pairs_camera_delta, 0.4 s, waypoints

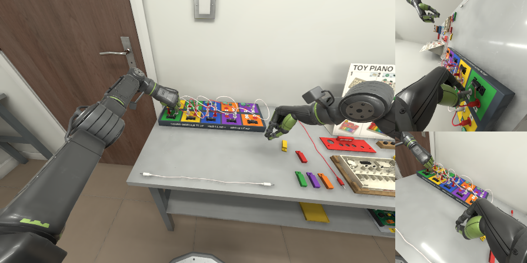R 232 10 480, -36 72 59, -13 -67 74, 0, tips 14 38 124, 19 49 125, 7 44 68, -10 41 61, -21 40 55. L -106 -110 724, 24 29 93, -92 -24 31, 0, tips 12 -36 125, 16 -54 126, 7 -45 63, -10 -43 56, -22 -42 51. Base. Head 6 42. Camera 464, 0 -74 -67

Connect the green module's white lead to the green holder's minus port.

R: position x=+0 y=-1 z=+1 rotation rx=-0.1 ry=+0.0 rz=+0.0 grip=+1 thumb thumb_x=+1 thumb_y=+4 thumb_z=-1 index index_x=-1 index_y=+2 index_z=+0 middle middle_x=+0 middle_y=+0 middle_z=+0 ring ring_x=+0 ring_y=+0 ring_z=+1 little little_x=+0 little_y=+0 little_z=+0 | L: position x=+0 y=+1 z=+1 rotation rx=-0.2 ry=-0.5 rz=+0.3 grip=+1 thumb thumb_x=+0 thumb_y=+2 thumb_z=+0 index index_x=+0 index_y=-2 index_z=+0 middle middle_x=+0 middle_y=+0 middle_z=+0 ring ring_x=+0 ring_y=+0 ring_z=+0 little little_x=+0 little_y=+0 little_z=+0 | base forward=+0 left=+0 turn_left=+0.0
